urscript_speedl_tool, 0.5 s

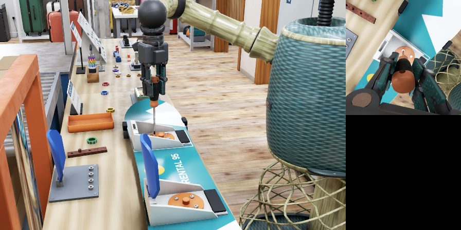R -58 382 1106, 0 100 0, 86 0 52, 30. Base. Camera 600, 0 39 92, 100 0 0

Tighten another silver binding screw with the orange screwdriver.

speedl(in_tool([-0.003, -0.002, 0.000, 0.01, 0.01, 2.02]), a=5)
rq_move(206)
set_base([0.000, 0.000, 0.000])
